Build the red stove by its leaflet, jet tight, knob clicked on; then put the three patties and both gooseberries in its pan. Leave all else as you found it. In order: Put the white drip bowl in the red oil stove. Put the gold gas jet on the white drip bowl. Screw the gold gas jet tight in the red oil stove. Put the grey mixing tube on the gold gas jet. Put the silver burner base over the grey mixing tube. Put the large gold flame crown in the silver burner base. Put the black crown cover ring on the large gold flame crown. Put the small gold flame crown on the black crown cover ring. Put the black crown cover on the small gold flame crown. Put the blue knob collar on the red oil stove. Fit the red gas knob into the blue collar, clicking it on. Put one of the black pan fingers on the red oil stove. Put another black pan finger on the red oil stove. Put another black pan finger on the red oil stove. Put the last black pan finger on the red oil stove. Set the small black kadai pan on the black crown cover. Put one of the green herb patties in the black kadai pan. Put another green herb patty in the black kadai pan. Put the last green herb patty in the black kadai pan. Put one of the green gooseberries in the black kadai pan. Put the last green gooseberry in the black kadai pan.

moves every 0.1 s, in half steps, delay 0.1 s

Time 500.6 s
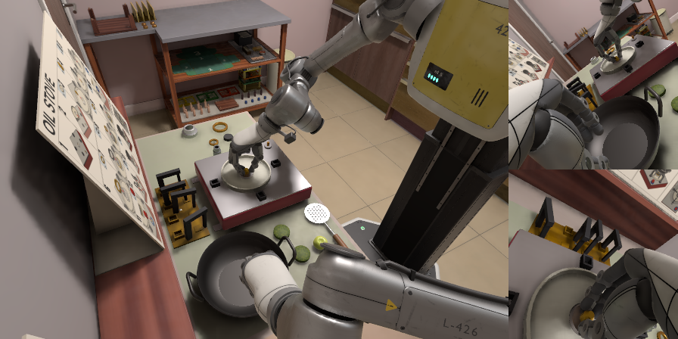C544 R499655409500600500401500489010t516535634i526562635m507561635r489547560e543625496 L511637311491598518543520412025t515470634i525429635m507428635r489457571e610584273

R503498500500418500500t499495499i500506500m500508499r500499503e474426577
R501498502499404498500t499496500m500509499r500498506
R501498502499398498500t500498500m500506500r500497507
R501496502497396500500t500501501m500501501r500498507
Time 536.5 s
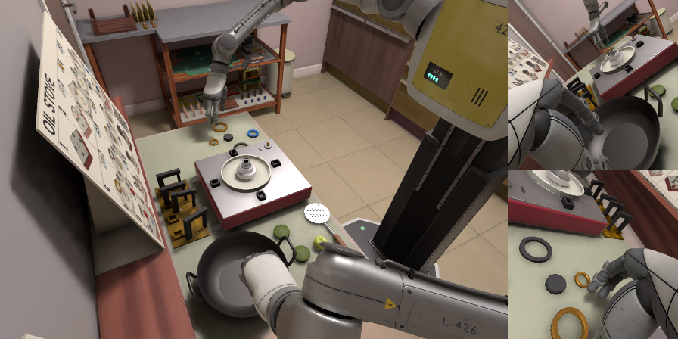C544 R471660487500600500468500405069t512508634i526593636m507594635r489544571e544562539 L511637311491598518543520412025t515470634i525429635m507428635r489457571e610584273

hold
hold
R504518502
R505540503
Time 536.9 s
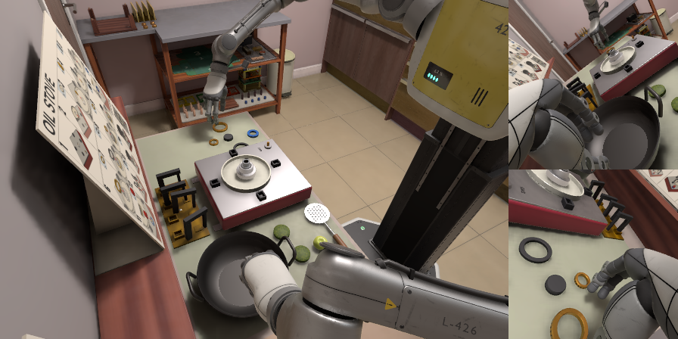C544 R471662487500600500468500405069t512508634i526593636m507594635r489544571e544563539 L511637311491598518543520412025t515470634i525429635m507428635r489457571e610584273

R506550500502500499500e488538486
R503548500e487536485
R502534499
R504522499
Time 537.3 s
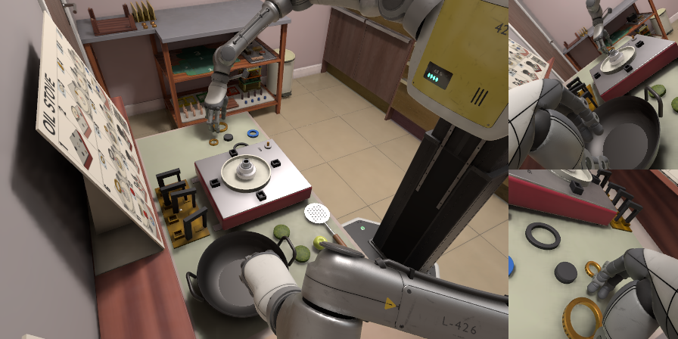C544 R471671488501600500468500405069t512508634i526593636m507594635r489544571e542568538 L511637311491598518543520412025t515470634i525429635m507428635r489457571e610584273

R503508500
hold
Ri499501500
hold
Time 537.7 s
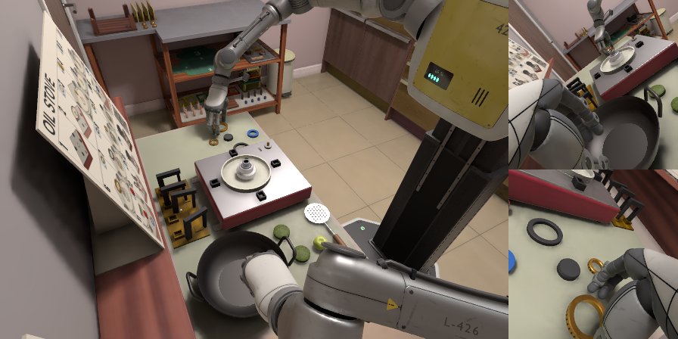C544 R471673487500600500468500405069t512508634i526593636m507594635r489544571e542571537 L511637311491598518543520412025t515470634i525429635m507428635r489457571e610584273

Rt500502500i499499500m500498501
Rt501505500i500496500m500495501
hold
Rt501504500i500496500m500495500
Rt501504500i500495500m500495500
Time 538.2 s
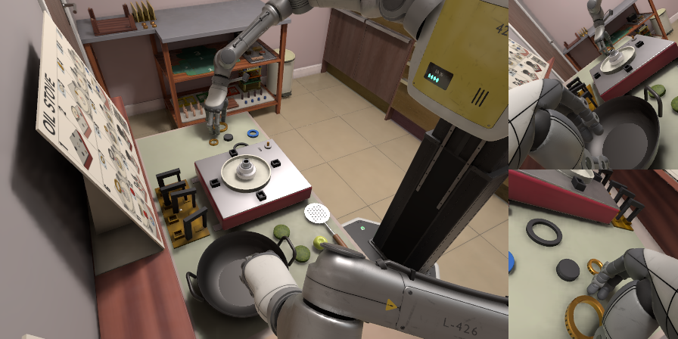C544 R471673487500600499468499405063t512511634i526589636m507592635r489544571e542571537 L511637311491598518543520412025t515470634i525429635m507428635r489457571e610584273

Rt501504500
Rt501504500i500495500m500495500
Rt501504500i500495500m500495500
Rt501504500m500495500
Rt501504500i500495500m500495500
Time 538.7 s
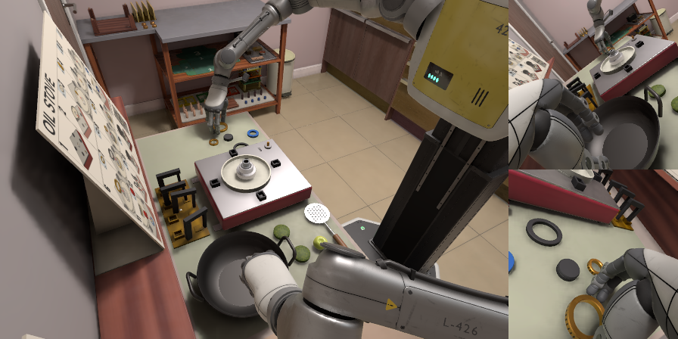C544 R471673487500600500468500405057t513514634i526588636m507587635r489544571e542571537 L511637311491598518543520412025t515470634i525429635m507428635r489457571e610584273

Rt500499500m499500500
Ri500495500
Ri500494500m500501500
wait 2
Ri499494499
hold
Ri499498500
Rt500509500i500497500m500496500r500500499
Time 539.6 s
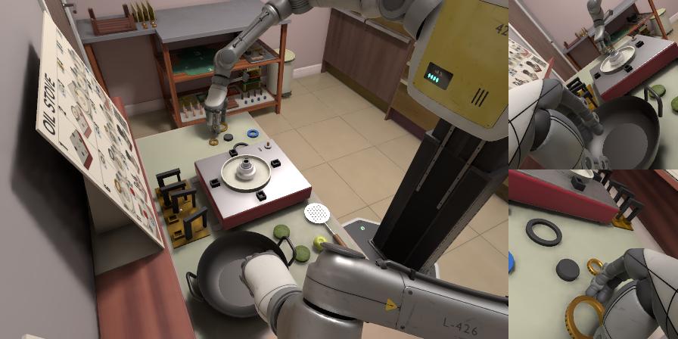C544 R471673487500600500468500405055t512513634i526584635m507586635r489544571e542571537 L511637311491598518543520412025t515470634i525429635m507428635r489457571e610584273

Rt501517498i499493499m500492499r500500497
R504504502t502524496i499489498m500489497
Rt501522496i499488498m500491498r500500497
Rt501522496i499486498m500489498r500500497
Rt501522496r500500497
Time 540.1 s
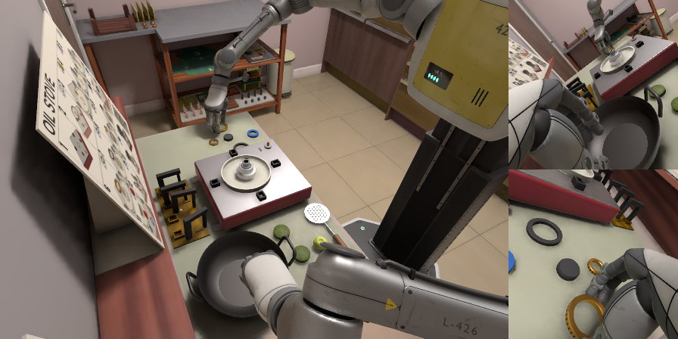C544 R471673487500600500468500405051t513516634i526584635m507584635r489544568e542571537 L511637311491598518543520412025t515470634i525429635m507428635r489457571e610584273

Rt501522496r500500497
R506502500t501522496r500501497
R506494500t501522496r500501497
R506484495t501522496r500501497
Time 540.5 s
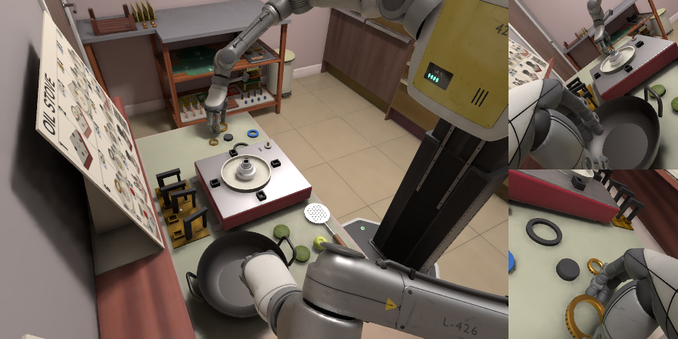C544 R471673487500600500467500405051t513516634i526584635m507584635r489544564e542570537 L511637311491598518543520412025t515470634i525429635m507428635r489457571e610584273

R514466473t501522496r500501497
R523450447t501522496
R530446424t501522496r500501499
R534452411t501522496
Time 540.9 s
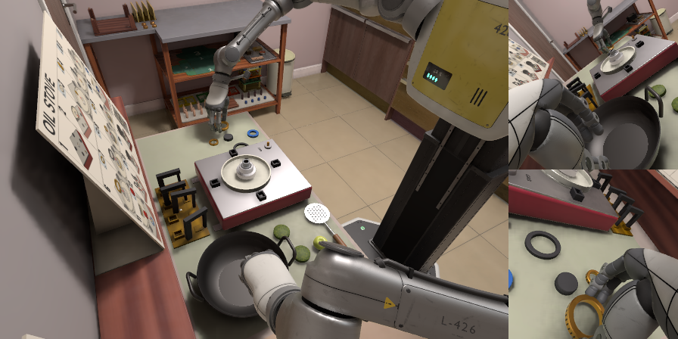C544 R473667482501600500468500405051t513516634i526583635m507584635r489546561e542565538 L511637311491598518543520412025t515470634i525429635m507428635r489457571e610584273

R536454404t501522496
R539454401t501522496
R541454400t501522496
R541454400t501522496
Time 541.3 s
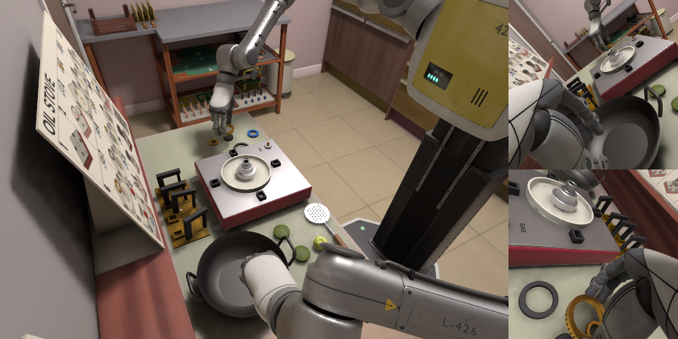C544 R480657462500600501468501405051t513516634i526583635m507584635r489546560e540559537 L511637311491598518543520412025t515470634i525429635m507428635r489457571e610584273

R540454398t501522496
R538456400t501522496
R539456401t501522496
R541456400t501522496
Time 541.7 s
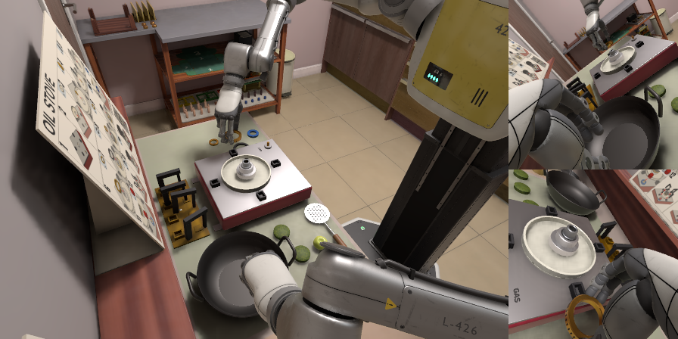C544 R488648441500600501468501405051t513516634i526583635m507584635r489546560e537563534 L511637311491598518543520412025t515470634i525429635m507428635r489457571e610584273

R539460401t501522496e464540457
R538470405t501522496
R534486413498498501500t501522496
R530502424t501522496
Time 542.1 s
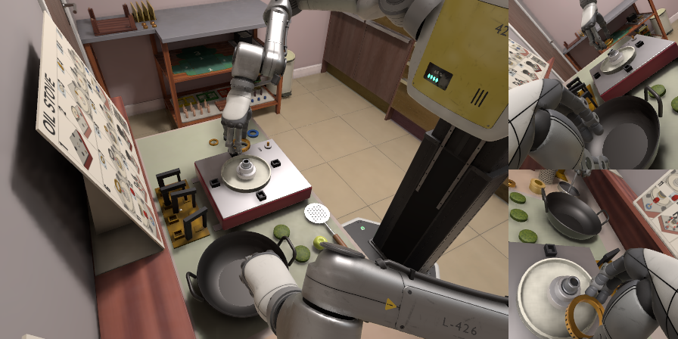C544 R495641420500600501468501405051t513516634i526583635m507584635r489546560e530572526 L511637311491598518543520412025t515470634i525429635m507428635r489457571e610584273

R522514452t501522496
R513520478t501522496
Rt501522496
R503504500t501522496
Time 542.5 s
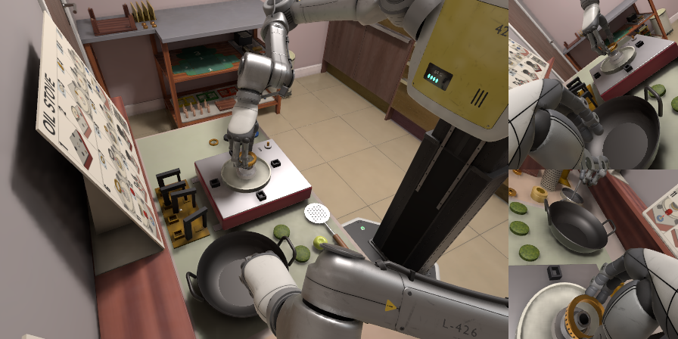C544 R499643409500600500468500405051t513516634i526583635m507584635r489546560e526582518 L511637311491598518543520412025t515470634i525429635m507428635r489457571e610584273

Rt501522496
Rt501522496
Rt501522496
Rt501522496
Rt501522496
R501498502t501522496
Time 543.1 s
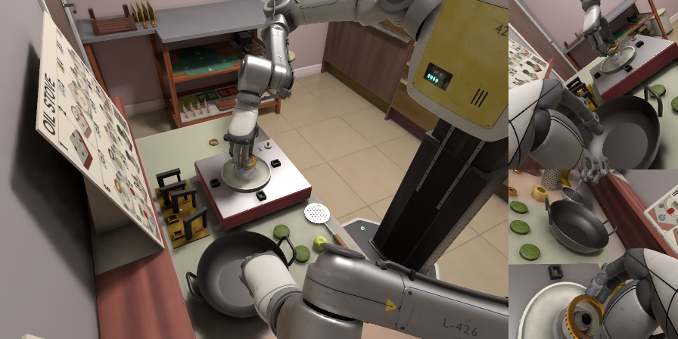C544 R499644409500600500468500405051t513516634i526583635m507584635r489546560e527582518 L511637311491598518543520412025t515470634i525429635m507428635r489457571e610584273

Rt500522496
Rt500522496
Rt500522496
Rt500523496
R502500499504500499500t500523496
R502504496510500497500t500522496
R501506492513500497500t500522496
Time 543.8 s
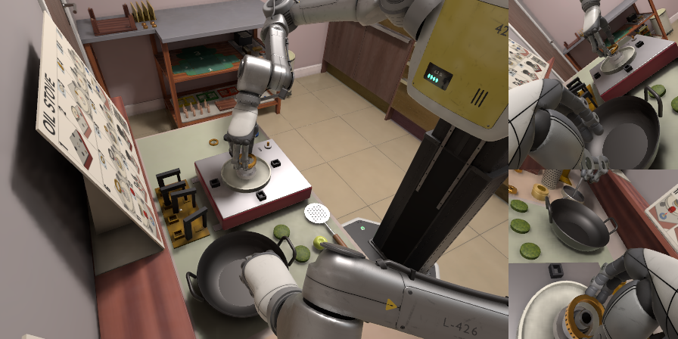C544 R499644409501600502468502405051t513516634i526583635m507584635r489546560e526582518 L511637311491598518543520412025t515470634i525429635m507428635r489457571e610584273

R499506490516500497500t500523496
R501508492516500497500t500523496
R500506497t500523496
R503506500t500523496
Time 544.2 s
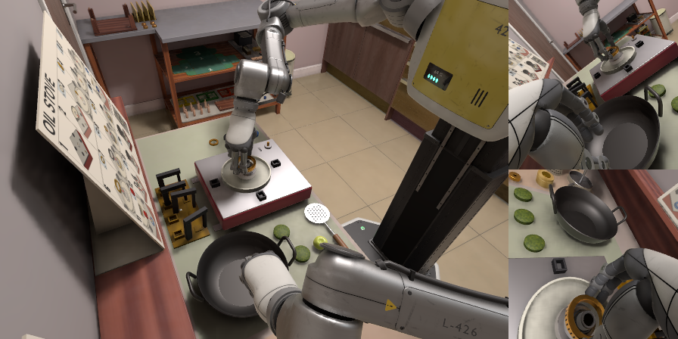C544 R498647407503599513468513406051t513516634i526583635m507584635r489546560e522582512 L511637311491598518543520412025t515470634i525429635m507428635r489457571e610584273

R504504502t500523496
R504502502t500523496
R503500503t500523496
R504500505t500523496
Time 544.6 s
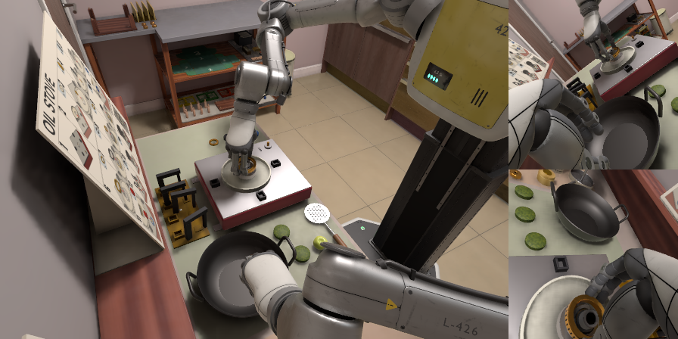C544 R499648408503599513468513406051t513516634i526583635m507584635r489546560e522583511 L511637311491598518543520412025t515470634i525429635m507428635r489457571e610584273

R504498505t500523496
R504498505498500501500t500523496
R502498506493500504500t500523496
R504500507485500504500t500523496
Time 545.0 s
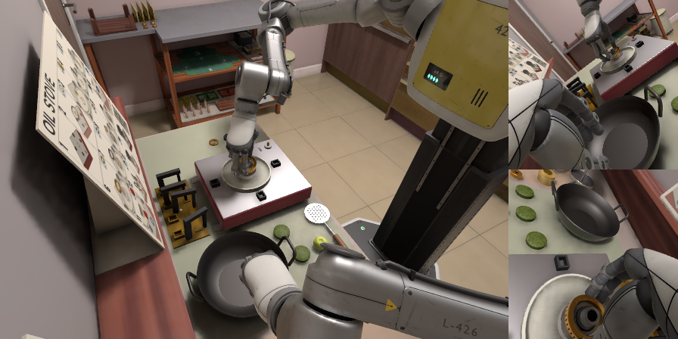C544 R499648409502599511468511406051t513516634i526583635m507584635r489546560e523583513 L511637311491598518543520412025t515470634i525429635m507428635r489457571e610584273

R505500506483500504500t500523496
R504502505484500506500t500523496
R503504503490500503500t500523496
R500506500t500523496
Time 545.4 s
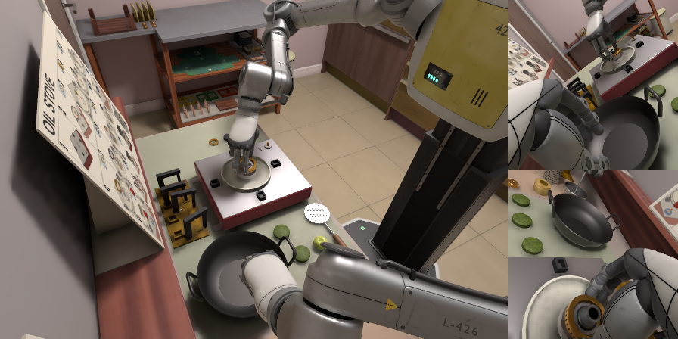C544 R499649409499600500468500405051t513516634i526583635m507584635r489546560e527585518 L511637311491598518543520412025t515470634i525429635m507428635r489457571e610584273

R500506497t500523496
R502506499t500523496
R503506500t500523496
R503506500t500523496
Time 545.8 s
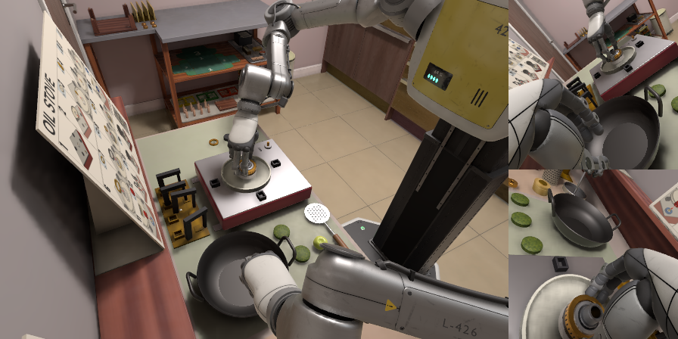C544 R499650409499600500468499405051t513516634i526583635m507584635r489546560e528586518 L511637311491598518543520412025t515470634i525429635m507428635r489457571e610584273

R503504500t500523496
R503502500t500523496
Rt500523496
Rt500523496
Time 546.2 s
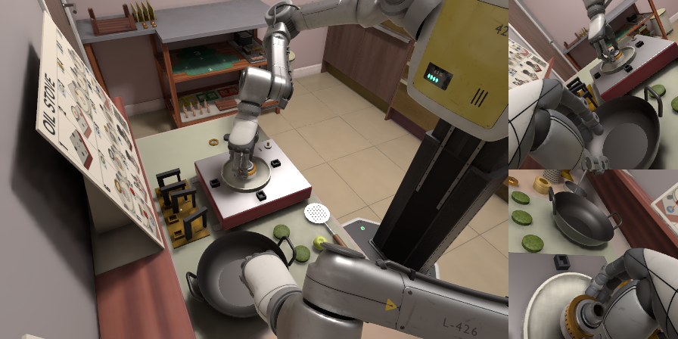C544 R499652409499600500468499405051t513516634i526583635m507584635r489546560e528587518 L511637311491598518543520412025t515470634i525429635m507428635r489457571e610584273

Rt500523496i498488498
Rt500523496
Rt500516498i499491499m500493498
Rt500505500i500497500m500498500
R503498500500502500500t500499500i500501500m500501500
hold
R503496500500500500500i500501500m500501500
R503484500t500499500i500501500m500501500
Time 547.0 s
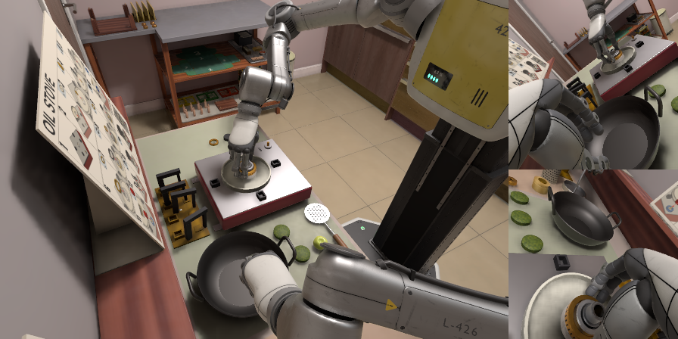C544 R499652409499600500467499405055t513514634i526585635m507585635r489546560e528588518 L511637311491598518543520412025t515470634i525429635m507428635r489457571e610584273

R501472502t500497500i500503500m500503500
R501464502t499494500i500508500m500507500r500499503
R502464499i499508500m500507500r500499506
R503476497r500499506
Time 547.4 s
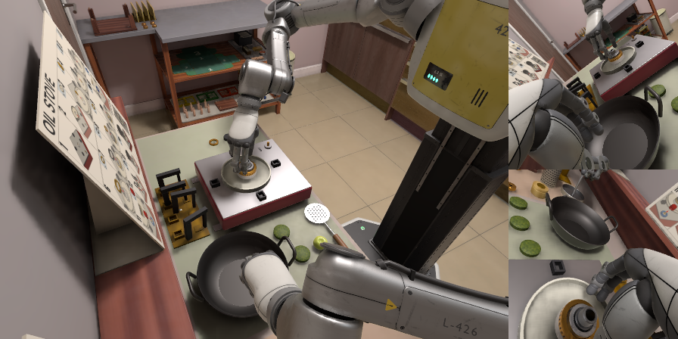C544 R499645409499600500468499405066t512509634i526592636m507592635r489545563e527583518 L511637311491598518543520412025t515470634i525429635m507428635r489457571e610584273

Rt500499500r500499506
R501498502r500499505
Rr500499504
hold
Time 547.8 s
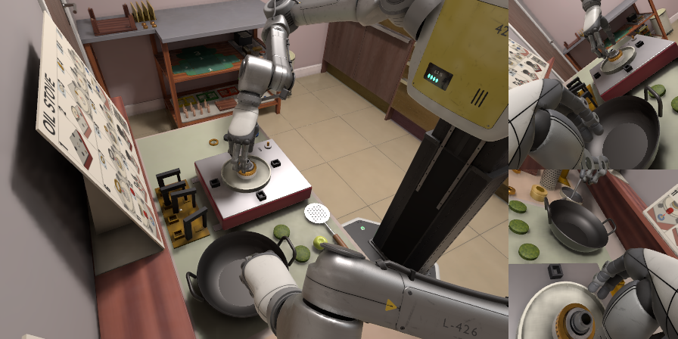C544 R499644409499600500468500405069t512508634i526593636m507593635r489544570e527583518 L511637311491598518543520412025t515470634i525429635m507428635r489457571e610584273

Rt500498500i499504500m499493498
Rt499492501i496510501m498472486
Rt498486500i493515500m499459467
Rt498485499i493514499m500465454
Ri495508498m502482465
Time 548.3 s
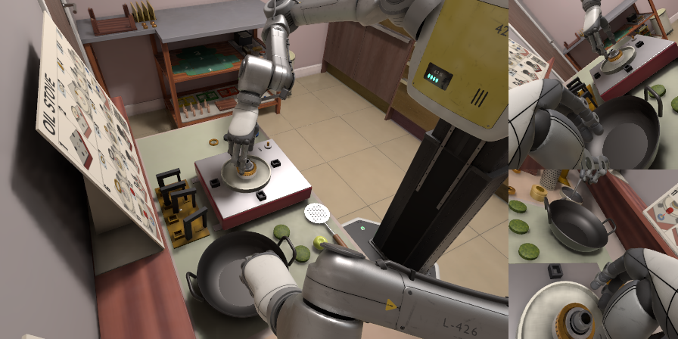C544 R499644409499600500468500405069t510500635i522605636m505565620r489544571e527583518 L511637311491598518543520412025t515470634i525429635m507428635r489457571e610584273

hold
Rm500498493
Rm500500495
R503496503t501504501i500498501
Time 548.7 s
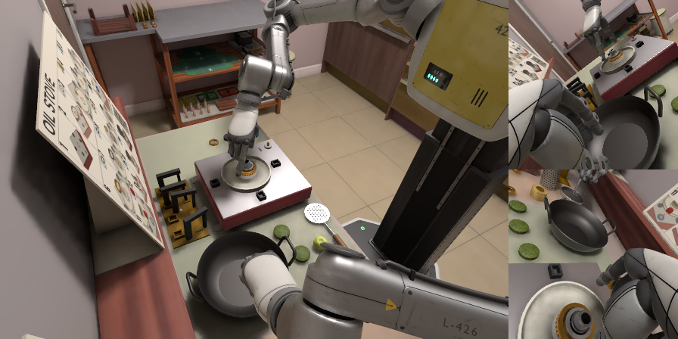C544 R499644409499600500468500405073t509490633i517612634m507547584r489544571e527583518 L511637311491598518543520412025t515470634i525429635m507428635r489457571e610584273

R500490516499502498500t501507500i499494501
R497486531499504496500t502510500i500491501m500500499
R493484553497508490500t502510500i500491500
R490488574496512485500t502510500i500495499
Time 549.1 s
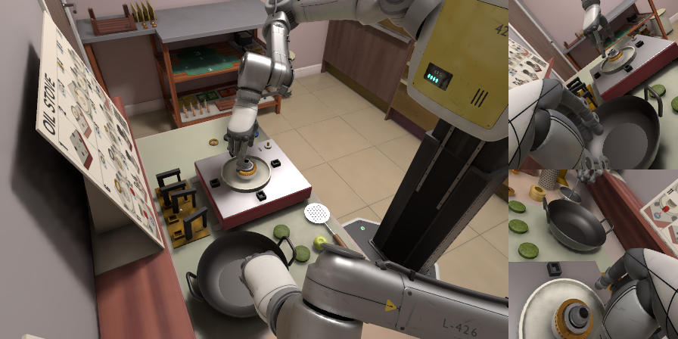C544 R498643412501600499466500406061t510498634i516603637m507547581r489544571e528580521 L511637311491598518543520412025t515470634i525429635m507428635r489457571e610584273

R489502588496514485500t501505500i500497498
R488516594494516484500t501505499i500496499
R487526595494516481500t501504497
R485532597494516481500i500495498
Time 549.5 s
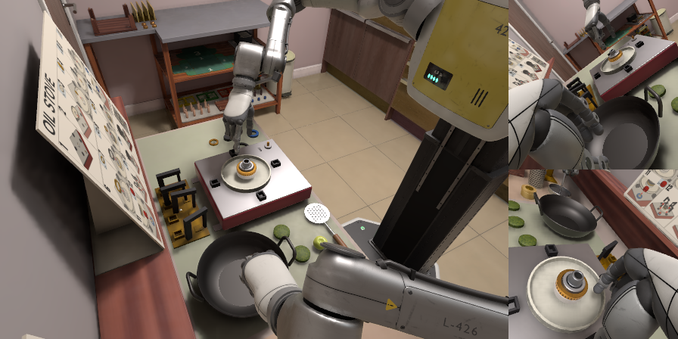C544 R496643429511599495457500410049t511507633i516597635m507547580r489544571e536567532 L511637311491598518543520412025t515470634i525429635m507428635r489457571e610584273

R485536594494516484500t500503500i500497500
R489542588494514487500t500510499i500490500m500500498r500500498
R493552569495512488500t500501500i500499500m500501500r500499500
R496556551498508491500t500506499i500494499m500500499r500500499
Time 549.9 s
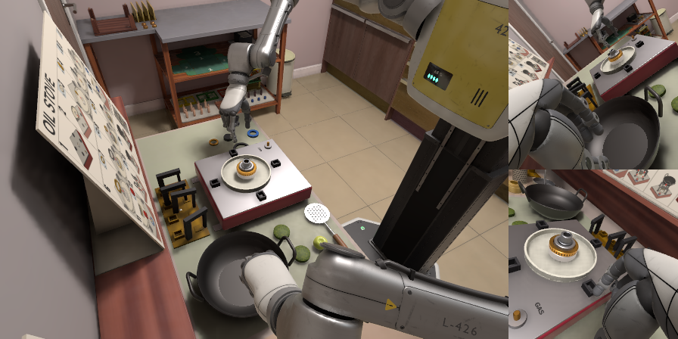C544 R494651449522597487447501415040t513513632i516591635m507547580r489544571e541558538 L511637311491598518543520412025t515470634i525429635m507428635r489457571e610584273

R499546527499504496500t500510498i501490498m500500497r500500497
R501530510t500516497i501483498
R501512502t500511498i501489499m500500497r500500497
R503502500t498486501i499514499m500500504r500500504
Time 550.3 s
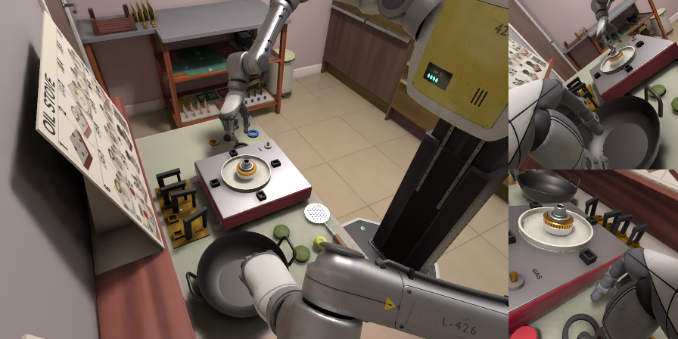C544 R493661456526595485444502417022t515524630i517578633m507547577r489544568e542562538 L511637311491598518543520412025t515470634i525429635m507428635r489457571e610584273

Rt497483502m500500504r500500504
Rt497485501i499514499
hold
hold
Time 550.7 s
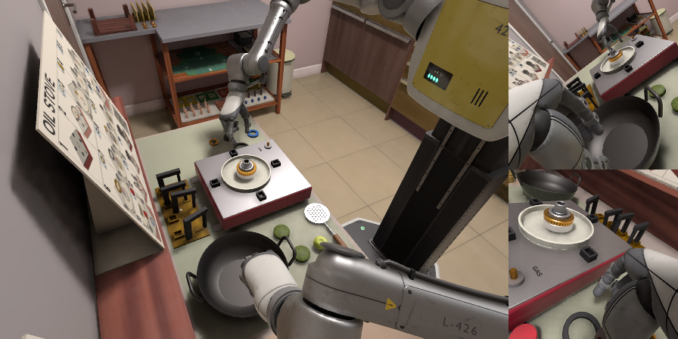C544 R493662456525596485444502417040t513512631i516591632m507547580r489543571e542563538 L511637311491598518543520412025t515470634i525429635m507428635r489457571e610584273

R503496497
hold
hold
R504500499
R504518499e489512491
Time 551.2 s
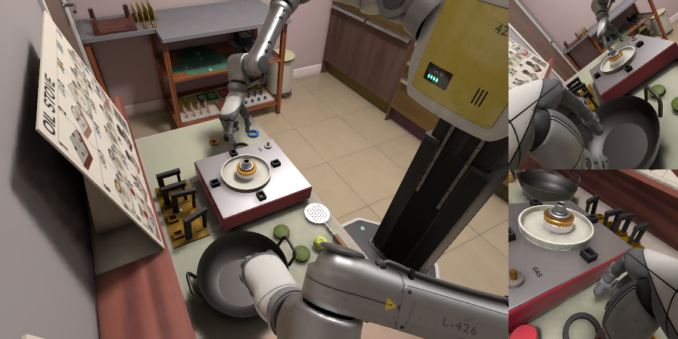C544 R493661456525596485444502417042t512510631i516591632m507547580r489544571e542563538 L511637311491598518543520412025t515470634i525429635m507428635r489457571e610584273

R507538499e491528489
R504548499
R506550500
R503538500
